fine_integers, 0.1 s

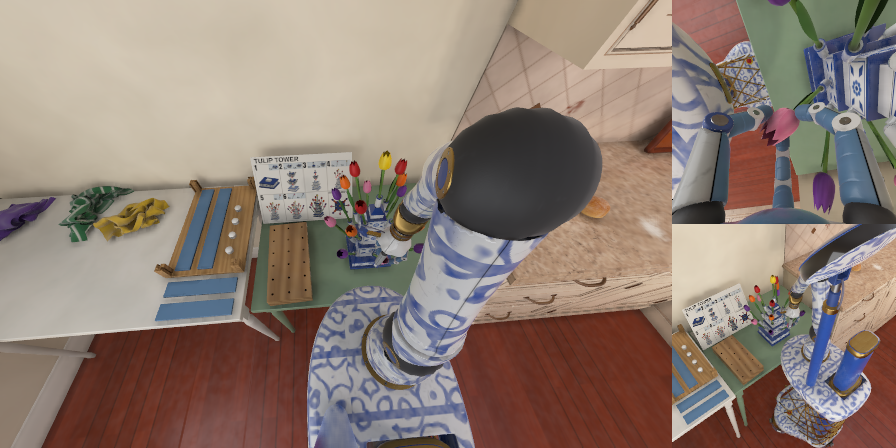R 307 -21 231, -1 14 -99, 70 -71 -10, 31, tips 0 -24 146, 20 11 146, -21 10 146. Base. Camera 11 146 866, 57 -4 -82, -7 -100 0
30702,-2146,23146,-27891,-11371,-670,3075,0,-2354,14603,2023,1132,14553,-2115,1005,14599,0,0,0

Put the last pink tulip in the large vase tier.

30762,-2149,23191,-27886,-11361,-658,3373,0,-2534,14607,2193,1241,14555,-2245,1169,14603,-4,2,0
